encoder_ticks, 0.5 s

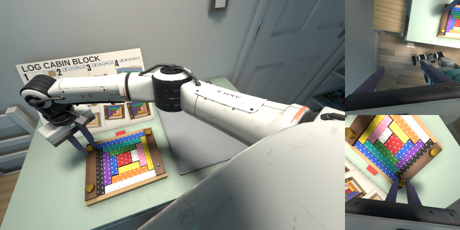R joints 78 -5 -85 52 -103 88 -144, 529 50 46, 0 0 -100, -37 93 0, 25. L joints 33 120 -10 124 126 -96 25, 260 402 307, 0 0 -100, 0 -100 0, 128. Torso joints 357. Base. Head -34 48. Camera 135 -45 525, 55 -38 -74, -56 -83 0
2937,1988,1085,2645,874,3044,406,25,2427,3414,1938,3459,3480,951,2330,128,357,0,0,2048,1657,2594

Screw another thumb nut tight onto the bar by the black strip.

2924,1986,1111,2646,845,3059,874,0,2427,3415,1939,3458,3481,950,2329,128,356,0,0,2048,1658,2594
